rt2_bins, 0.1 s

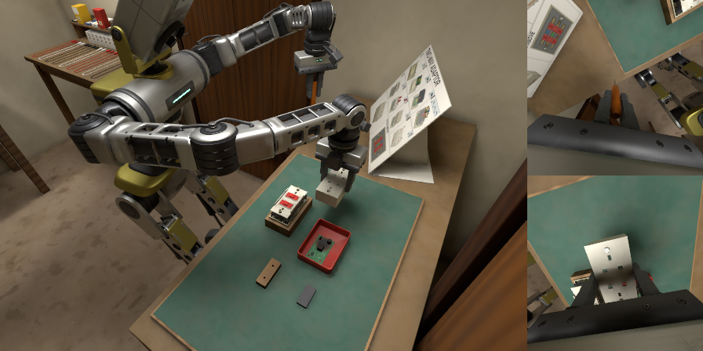R 536 19 116, 0 0 -100, 98 -18 0, 57. L 400 240 235, 0 1 -100, -79 -62 0, 15. Base. Camera 618 -555 668, -33 65 -68, 91 41 -5

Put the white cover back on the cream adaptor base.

0 116 119 132 128 128 128 145 128 128 128 128 128 128 255 128 128 128
